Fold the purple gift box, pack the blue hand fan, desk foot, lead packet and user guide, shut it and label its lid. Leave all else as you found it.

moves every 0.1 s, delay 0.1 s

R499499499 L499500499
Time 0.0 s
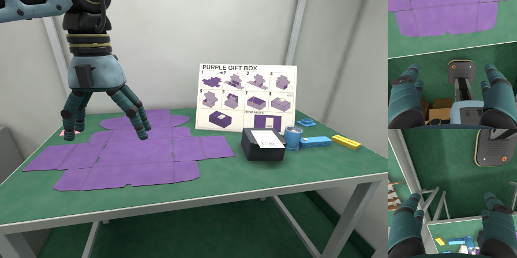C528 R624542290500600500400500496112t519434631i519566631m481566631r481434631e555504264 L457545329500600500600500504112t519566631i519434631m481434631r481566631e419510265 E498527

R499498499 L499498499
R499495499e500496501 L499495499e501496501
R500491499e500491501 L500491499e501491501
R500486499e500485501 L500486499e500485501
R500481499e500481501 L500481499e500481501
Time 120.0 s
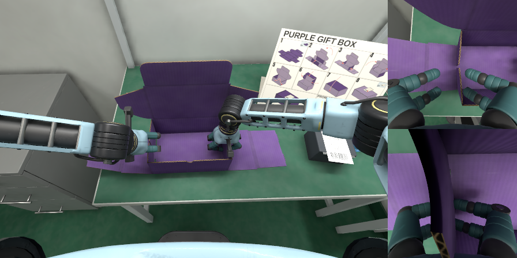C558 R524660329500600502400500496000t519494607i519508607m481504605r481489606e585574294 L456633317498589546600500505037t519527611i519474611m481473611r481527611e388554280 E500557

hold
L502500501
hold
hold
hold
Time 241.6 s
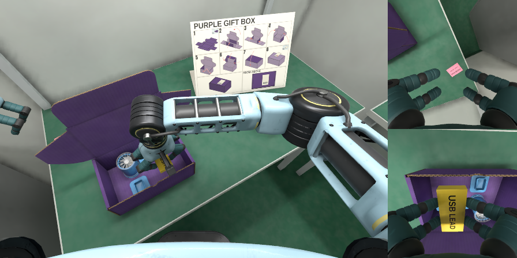C558 R473631303495600507414500449035t519474611i519525611m481525611r481474611e553574299 L378608313500600500400500495037t519527611i519474611m481473611r481527611e371553237 E500557

hold
R501503499 L501502501500502500500i500499501r500501501
R500520499 L500521512500514500500t500509507i500490508m500491507r500509507
R498541499500501500500 L498542525500528500500r500509507
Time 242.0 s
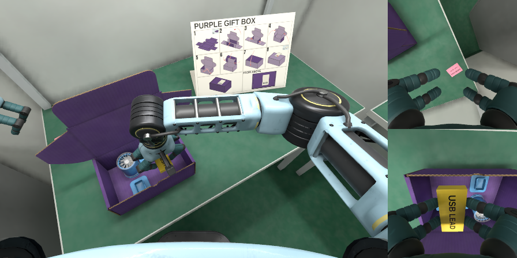C558 R473631303495600507414500449035t519474611i519525611m481525611r481474611e553574299 L378608313500600500400500495037t519527611i519473611m481473611r481527611e371553237 E500557

R498557500 L497559536500539500500
R499563500 L497565541501543501500i500497502
R501558499 L497566541501544501500
R502549498 L498563538502542501500
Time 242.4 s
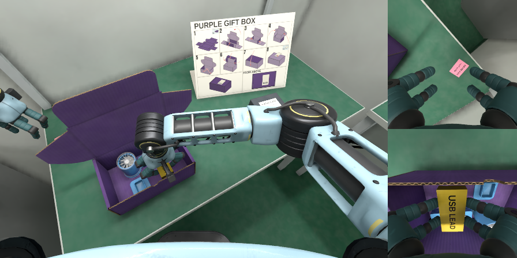C558 R473647304496600507414500449035t519474611i519525611m481525611r481474611e551581296 L377625323501600499405501531056t519536618i519464618m481464618r481535618e373555249 E500557

R502537498 L498556533502538501500
R501527498 L499546528502531501500
R501516499 L499530518502521501500
hold
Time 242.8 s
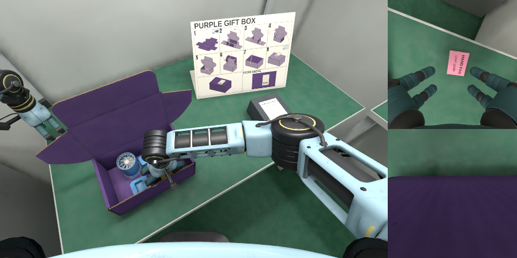C558 R473660303496600507414500449035t519474611i519525611m481525611r481474611e549587292 L376643334501600499425501566056t519536618i519464618m481464618r481536618e379562264 E500557

R501502499
hold
hold
hold
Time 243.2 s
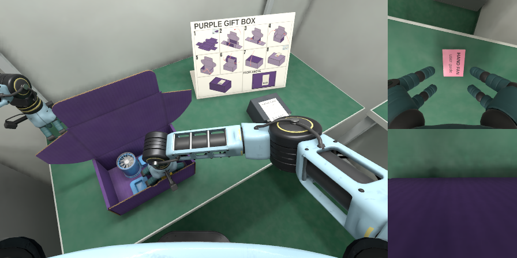C558 R473663303496600506414500449035t519474611i519525611m481525611r481474611e548587292 L375648338500600500435500576056t519536618i519464618m481464618r481536618e380564267 E500557

hold
L502499500
hold
hold
L501498500
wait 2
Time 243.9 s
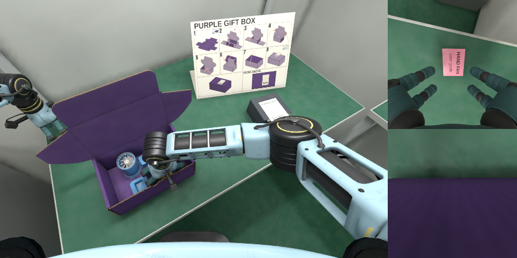C558 R473663303496600506414500449035t519474611i519525611m481525611r481474611e548587292 L376648338500600500435500576056t519536618i519464618m481464618r481536618e380564267 E500557

hold
Rt500503499i500495498m500495498r500505498 L498513499
R501497500t500501499i500498499m500498499r500502499 L495526499
R501476500t500499501i500501501m500501501r500499501 L495534498
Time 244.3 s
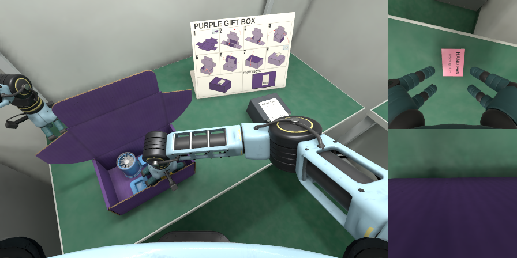C558 R473663304496600506414500449035t519474611i519525611m481526611r481474611e548587292 L375650338500600500435500576056t519536618i519464618m481464618r481536618e381564267 E500557

R501450500t500498502i500502502m500502503r500497503 L497531499
R501429499t500497503i500504503m500504504r500495504 L499525498
R505424499i500503503 L501520498
R519434500t500498502m500502501r500499501 L501512499
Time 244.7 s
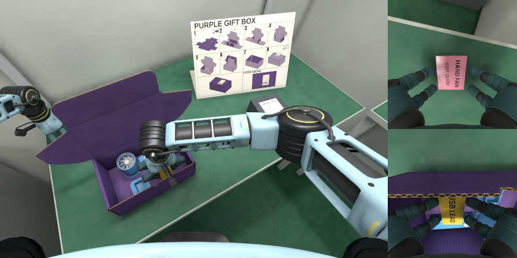C558 R473647303495600507414500449041t519471613i519529613m481529614r481470615e551583295 L374661338500600500435500576056t519536618i519464618m481464618r481536618e384569270 E500557

R537449502m500501500 L501506499
R557468504t500499501i500501501m500501500r500500499e554482504 L501501499
R570482506i500501500r500499500
R577491507t500499500m500501500r500499500
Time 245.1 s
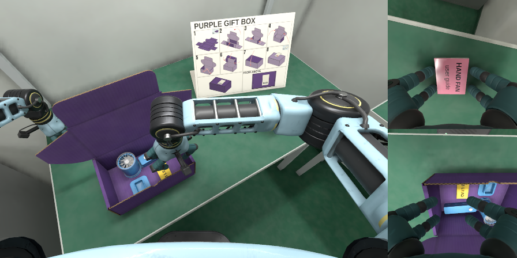C558 R485631305495600508414499449045t519470615i519530615m481530615r481470615e562575298 L374663338500600500435500576056t519536618i519464618m481464618r481536618e385571272 E500557

R579495507
R580496507
R580496506
R580495506
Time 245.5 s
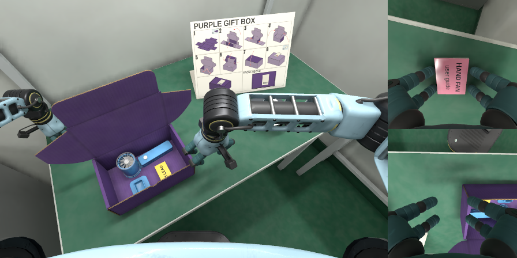C558 R507629307494600508414499449046t519469615i519531615m481531615r481469615e586572293 L374663338500600500435500576056t519536618i519464618m481464618r481536618e385571271 E500557

R580495506
R580496506e556479449
R580496506
R580496506
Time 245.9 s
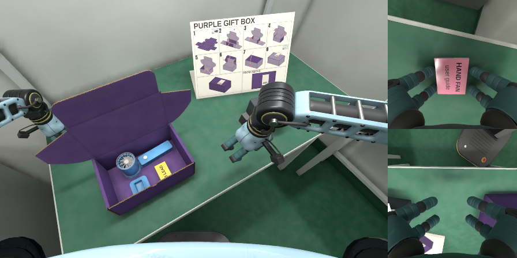C558 R533628310495600508414499449046t519469615i519531615m481531615r481469615e607567278 L373663338500600500435500576056t519536618i519464618m481464618r481536618e385571272 E500557

R579495506
R578495507
R575496506 Lm500500501
R565497505
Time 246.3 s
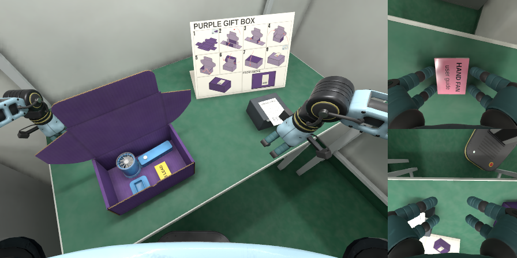C558 R563626313495600507414499449046t519469615i519531615m481531615r481469615e620560259 L373663338500600500435500576056t519536618i519464618m481464618r481536618e385571272 E500557

R553497504 Li500499501
R533498502
hold
hold
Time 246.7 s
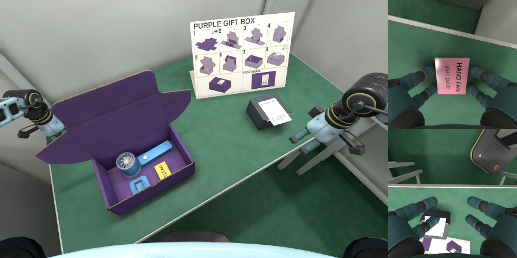C558 R579626314495600507414499449046t519469615i519531615m481531615r481469615e624557248 L373663338500600500435500576055t519536618i519465618m481465618r481536618e384571272 E500557

R500499500 Lm500499500
hold
hold
R500500499 L500503500t500492494i500507494m500507494r500493494
L500504500
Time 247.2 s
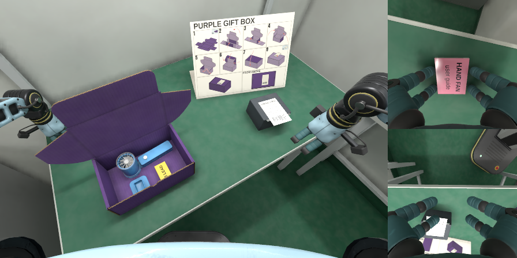C558 R580626314495600507414500449046t519469615i519531615m481531615r481469615e624556247 L373663338500600500435500576056t519536618i519464618m481464618r481536618e385571272 E500557

L500504500i500507495m500507495r500493495
L500503499t500500501i500501501m500501501r500499501
Lt500496499i500506498m500506498r500494498
Lt500495498i500508497m500507497r500493497
